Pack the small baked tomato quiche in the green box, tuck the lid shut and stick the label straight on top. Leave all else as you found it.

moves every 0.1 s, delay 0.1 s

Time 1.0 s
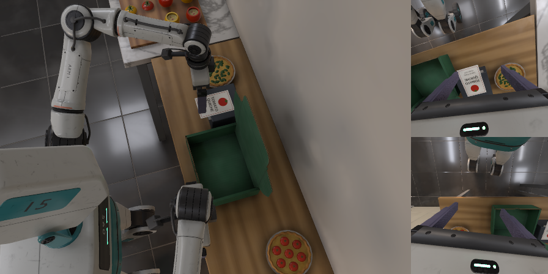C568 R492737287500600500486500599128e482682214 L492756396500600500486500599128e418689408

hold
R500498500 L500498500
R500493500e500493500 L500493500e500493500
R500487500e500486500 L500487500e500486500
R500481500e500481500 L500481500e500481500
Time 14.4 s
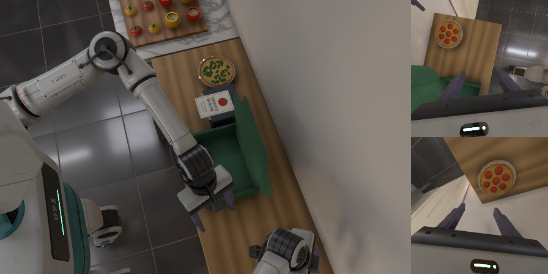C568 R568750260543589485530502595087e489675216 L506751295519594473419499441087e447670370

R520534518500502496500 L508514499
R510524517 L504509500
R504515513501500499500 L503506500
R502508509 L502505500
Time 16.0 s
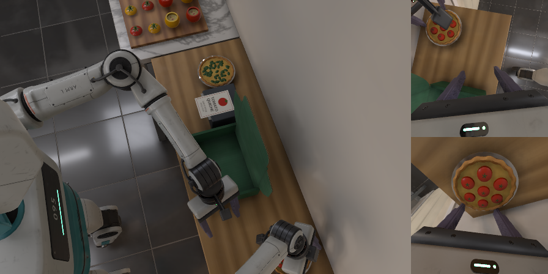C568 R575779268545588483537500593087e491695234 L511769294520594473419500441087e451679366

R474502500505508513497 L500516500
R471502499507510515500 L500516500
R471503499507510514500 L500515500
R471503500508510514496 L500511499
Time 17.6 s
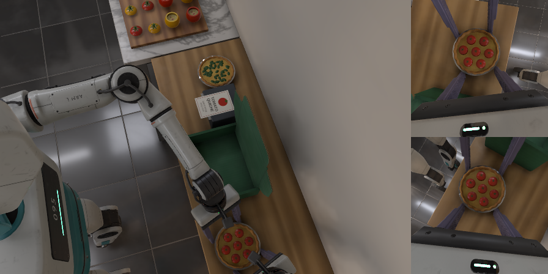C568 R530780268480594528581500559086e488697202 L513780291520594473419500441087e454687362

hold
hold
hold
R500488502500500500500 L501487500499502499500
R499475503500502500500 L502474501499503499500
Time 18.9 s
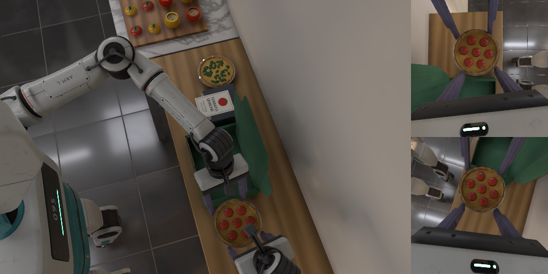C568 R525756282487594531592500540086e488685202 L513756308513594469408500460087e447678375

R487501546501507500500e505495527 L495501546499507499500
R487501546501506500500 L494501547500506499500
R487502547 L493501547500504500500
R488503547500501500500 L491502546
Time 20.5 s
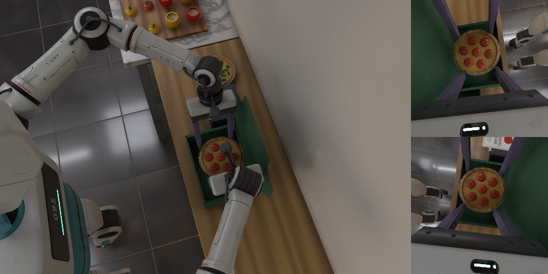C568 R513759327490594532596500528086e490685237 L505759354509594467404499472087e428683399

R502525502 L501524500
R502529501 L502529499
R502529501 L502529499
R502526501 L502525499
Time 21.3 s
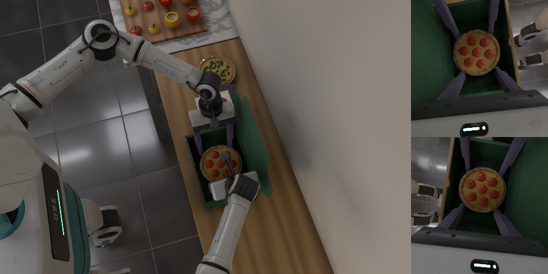C568 R514778328490594532596500528086e490696240 L506778355509594467404499472087e431693398

hold
L500500499
hold
R501499500
R501498497 L499498502
R502495494 L499495505
R503485492e502488491 L498486508
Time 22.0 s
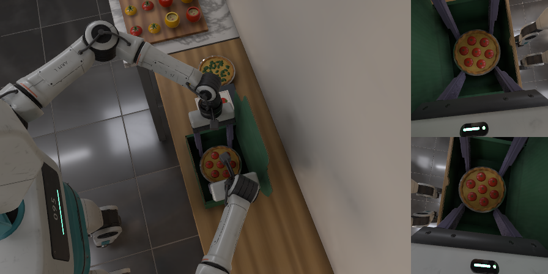C568 R514779328490594533596500528086e490697240 L506779355509594467404500472087e430693398

R503474491e503481490 L497476509
R501465491 L496466508
R500461492500500500493 L496460506501500500492
R503463489 L497460511503500500500
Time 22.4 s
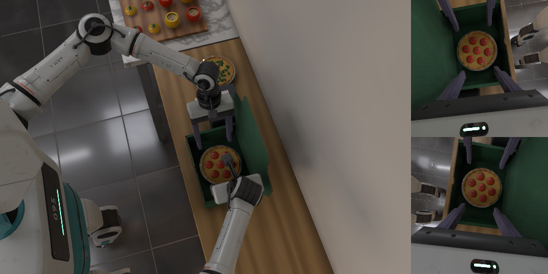C568 R515771324491594533596500528086e491690235 L505771358510594467404500472087e427689400

R508470483500500500475 L498464519505500501473e495478501
R517477472500500499500 L499469532509500502500
R524483463501499498460 L501473543514500502482
R528484460501500498480 L503474547515500502500
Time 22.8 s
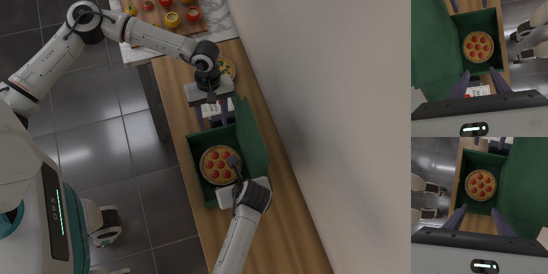C568 R519755316492594533596498528063e491683227 L504753368509596475404501472060e425680401

R530484463500500498491 L507474545514499502494
R535485477 L517477535511499502500
R537487493500500499500 L527482522508500501500
R528492503 L525490511
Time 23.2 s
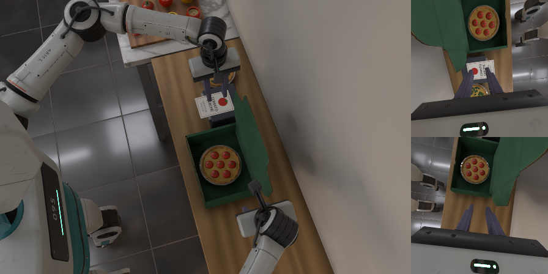C568 R532747301495594534596495528036e491682219 L507741386506600494404504471036e428674397

R517495506 L517496503
R509497506 L510498500
R505498504 L507498500
R503500502 L504499500
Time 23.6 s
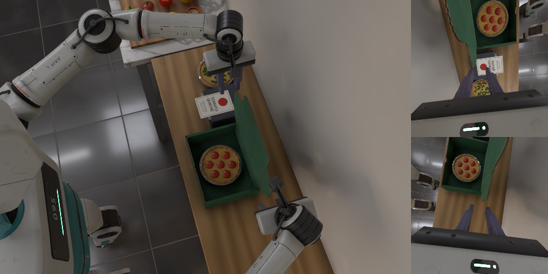C568 R541745303495594534596495528036e491682228 L515738389506600498404505472036e437674389

hold
hold
L500500501
hold
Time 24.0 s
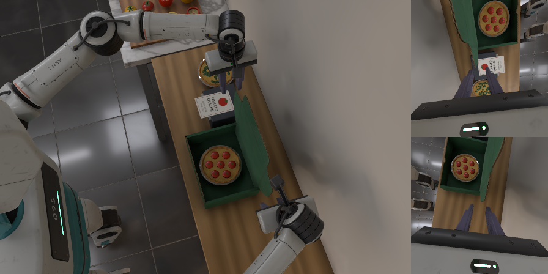C568 R542745304495594534596495528036e491682229 L516738389506600498404505472036e437674388

R500500501 L501500499
R498500507 L503500491
R496500515 L505500483
R494500518 L506500479
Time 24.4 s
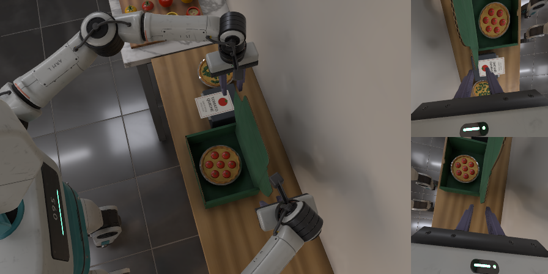C568 R542744306495594534596495528036e491682230 L517738387506600498404505472036e438674387

R495500517 L506500480
R497500510 L504500488
R499500504
hold
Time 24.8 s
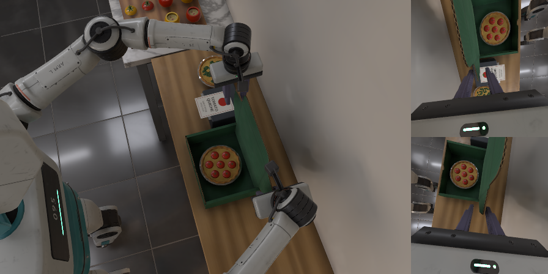C568 R540745311495594534596495528036e490682235 L519738380506600498404505472036e440674384

R500500500500500500464 L500500500500500500464
hold
hold
hold
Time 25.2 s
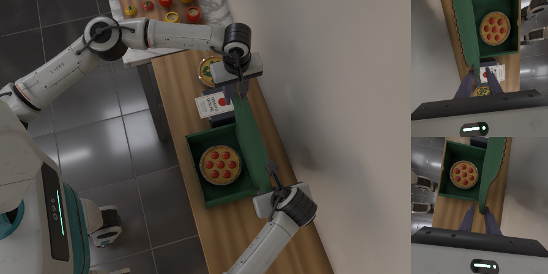C568 R540745312495594534596495528028e490682235 L519738380506600498404505472036e440674384

hold
hold
R500500500500501500500 L499500500500499500500
R497500499501508500500 L497500499500493500500
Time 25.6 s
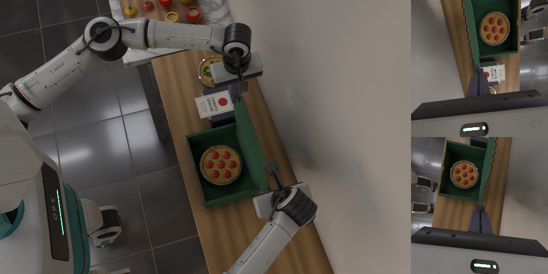C568 R540745311495594534596495528002e490682235 L519738380506600498404505472002e440674384

R494500499501514500500 L495501498499486499500
R492500499502517500500 L494501498499482499500
R492500499502519500500e499488479 L494501497499481499500e492493507
R492500500502519500500 L494501497499481499500e492492506
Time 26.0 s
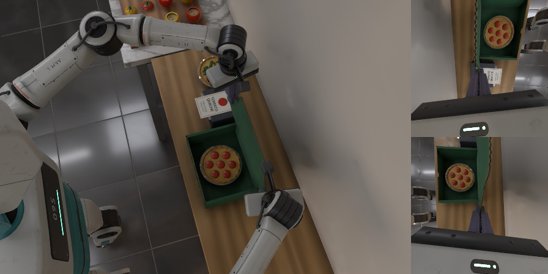C568 R537745311503593536600494507002e491680227 L517738379508600499412506452002e438673387

R492500500502519500500 L494501496499481499500
R492501501502519499500 L494501496499481499500
R492501502502519499500 L494501496499480498500
R491501502502519499500 L494501495499480498500
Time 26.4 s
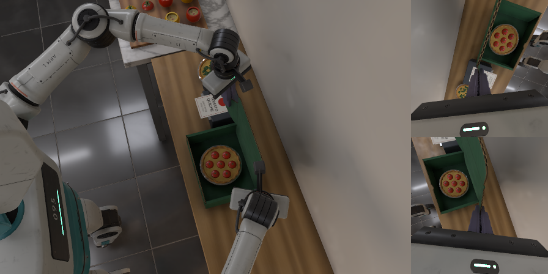C568 R534745311514592536598493481002e490675221 L515739377510599500427507432002e434670390

R491501502502519500500 L495501495498481499500
R492501503502519500500 L495501494498481498500
R492501504503519499500 L495501494499481498500
R492501504503519499500 L495501493498481498500
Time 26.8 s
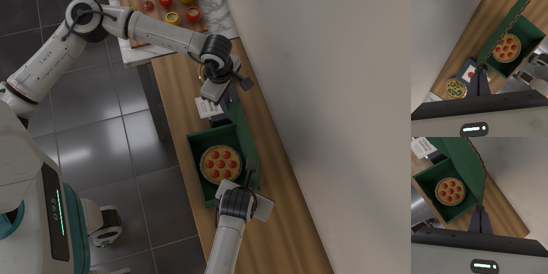C568 R530745312525591533588492454002e488669220 L512739375513599501450508414002e431668393

R492501504503519499500 L495502493498481498500
R493502505503518498500 L496502493498481497500
R493502505503518498500e495488516 L496502493498482497500
R493502506504518498500e495489518 L496502493498482497500e495493500
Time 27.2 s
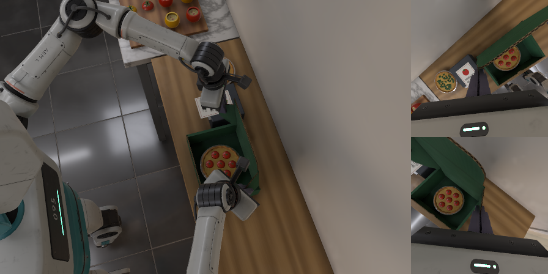C568 R527746314538588528569493428002e487664224 L510740372518598503481507402002e428666394

R493502506504519498500e495491518 L496502493498482496500
R493502506504518498500 L496502492498482496500
R493503506505518497500 L497503492497482495500
R493504506506517496500 L496504492497482493500
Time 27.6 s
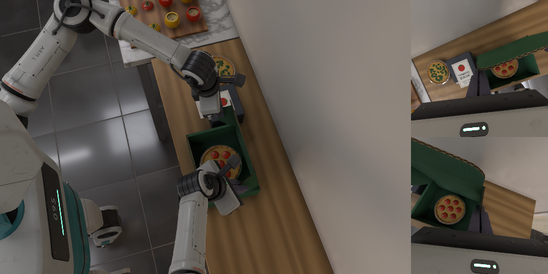C568 R524747316548585521546496411002e484660232 L509741369523597506509504400002e425663395

R493505505506516494500 L495505493498484492500
R492507503506512491500 L493507494500488489500
R490510500506507487500 L489510494502492485500
R490512499506504484500 L487513495503496484500e483507515
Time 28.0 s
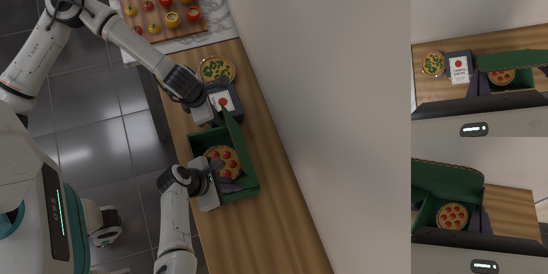C568 R521750318563576518526501404002e483660241 L506743366537592511530499405002e421662398

R491513498505502483500 L487514496504499483500e486517516
R492514498505500483500 L488516497505500483500e489526517
R493515498505500483500 L489517497505500483500e493529514
R494515499505501483500e500533525 L491517498505500484500e498528510
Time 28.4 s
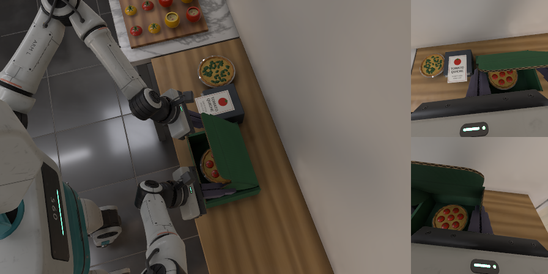C568 R517755317581554523525503403002e482665250 L500749364561577518531498405002e414668405

R495513499504500485500e502538519 L493515498504500486500e501525506
R497508500503500491500e502525509 L497509498502500492500
hold
hold
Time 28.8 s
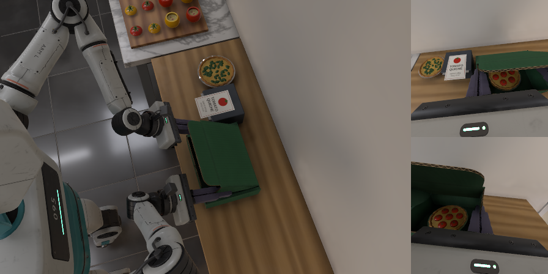C568 R515760316589537525525503403002e482678258 L498754364574563522531497405002e414679408

hold
L501500500500500501514
hold
hold
hold
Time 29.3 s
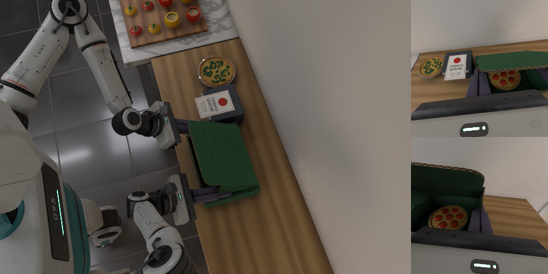C568 R515760316589538525525504403002e482678258 L498754364574564522531497405002e414679408

L500498500500500501500
L492491498498500505500
L483483495497500510500
L479480494497500512500
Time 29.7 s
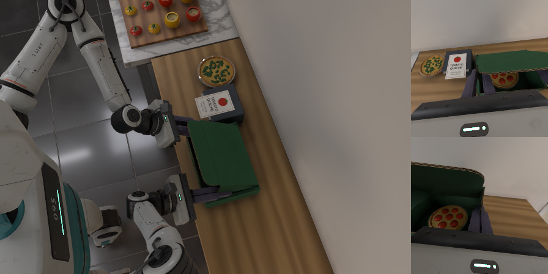C568 R515760317589537525525503403002e482678258 L495752363570568520531497405016e413677408

L481481496497500512500e486478500
L486487501498501509500e486484501
L490492509499502506500
L492494518500503505500
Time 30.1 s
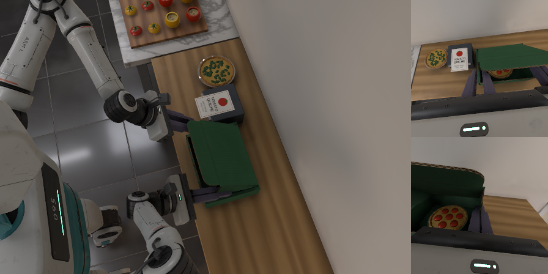C568 R515760317589537525526503403002e482678258 L488745361560578517530498405016e407669408

L494493522501505506500
L500488518502508506500
L506483512504511507500
L511479507505514507500
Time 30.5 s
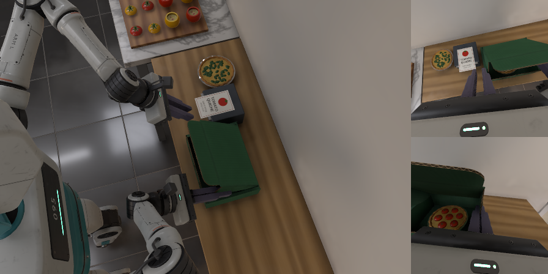C568 R515760317589537525525503403002e482678258 L486740370554583513521502402016e397669412

L514476504505516508503
L514477501505517508500e511484491
L513480496506517508513
L511486491506516508500
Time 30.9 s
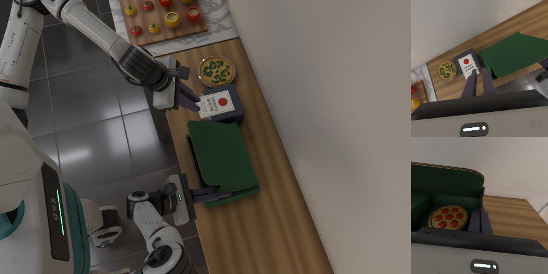C568 R515760316589537525525503403002e482678258 L492730371546589507496510401016e399664409

R500501500500500500500 L511491485506516507527
L510495479506517507500
L509499475505516508514
L509500474505516508500
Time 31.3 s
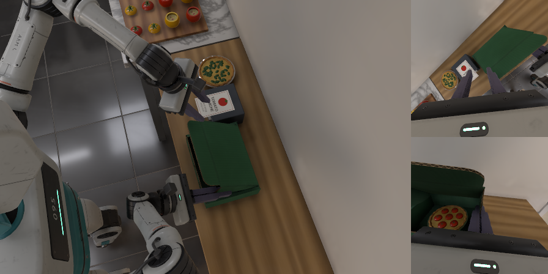C568 R515760316589537525526503403002e482678258 L497726363536593505469517406054e409658403

L510500474505516508515
L509500474505516508500
L509500473505516507510
L507502473505514506500e523495476
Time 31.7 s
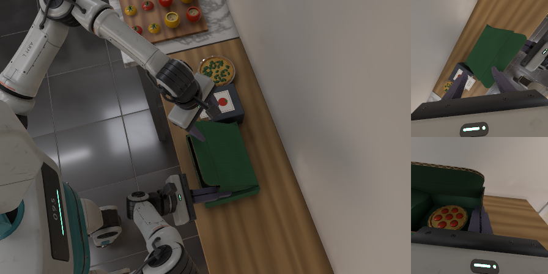C568 R515760316589537525526503403002e482678258 L501726352525597505445518418082e421656394

L504505474504512505500e520496478
L500507478502507503500
L496510483
L492514489
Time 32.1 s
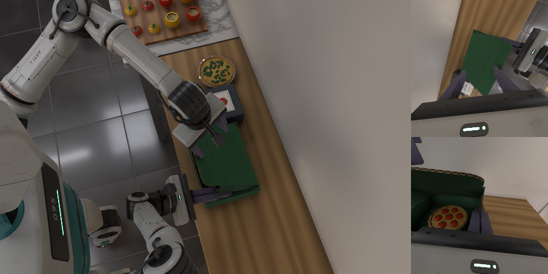C568 R515760316589537525526503403002e482678258 L502728342520598506433518428083e430655385

L491517493
R501499501 L494521496
L497524498
L501525500
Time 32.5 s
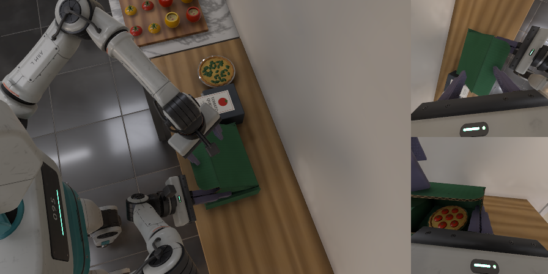C568 R515760316590536526526504404002e482679258 L499735339520598506433519428082e431656385

L504523501
L504516501
hold
hold
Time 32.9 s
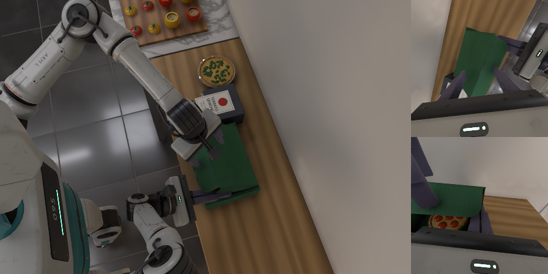C568 R515760316590536526526504404002e482679258 L500742339520598506433518428083e433660386

hold
R501499501498501501514
hold
hold
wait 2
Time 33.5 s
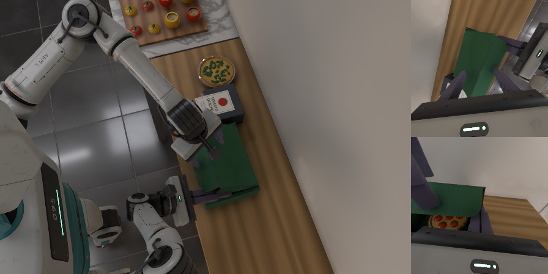C568 R515760316589537526526504404006e482679258 L500742339520598505433518428083e433660386

hold
R493499498499500502500
R480499494498500505500
R473499491498500507500
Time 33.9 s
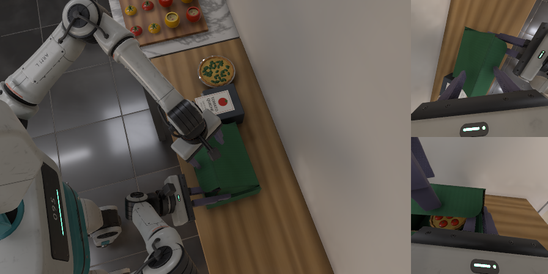C568 R513760316589539525526503403016e482678258 L500743339520598505432517428083e433660386

R474498491498500507500
R482498489498500507500
R491499485499500507500e503489486
R502499478500499508500e507484471
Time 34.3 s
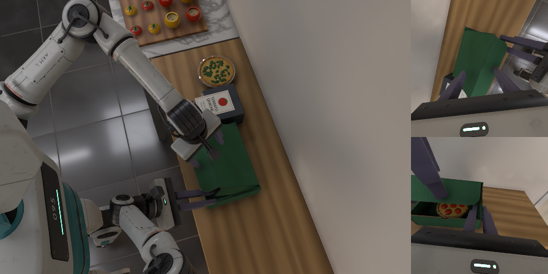C568 R503759311584549524526503403016e483675255 L500743339520598505432517428083e433660386

R512498471501498511500e510478449
R519497473502497515500e508477435
R524496484502496517500e505486430
R530497495503495518497e501496436
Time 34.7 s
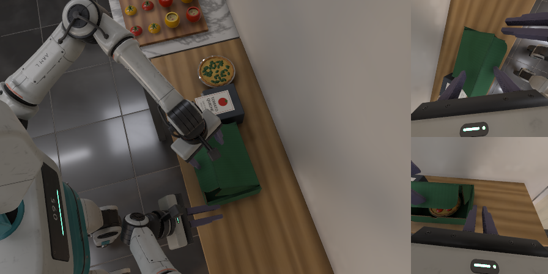C568 R507758301574561527528509404016e487666235 L500743339519598505432517428083e433660386

R536500502503495518500e500506448
R540504508503495517500e501514466
R542510514504495516500e504519486
R544513518504496515494e506518505
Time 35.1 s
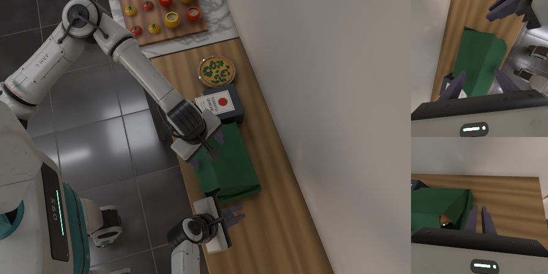C568 R525758302551579535530522407013e487668213 L500743339520598505432517428083e433660386

R545513519504496515500
R541512520504495514495
R535511521503496513500
R527513523503496512500
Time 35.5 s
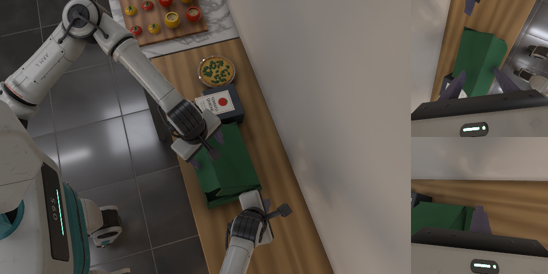C568 R544763310530585543529535411000e490678217 L500743339520598505432517428083e433660386

R512515533502496510500
R498516544501497508500
R486514548500497505500
R479512544500498503500
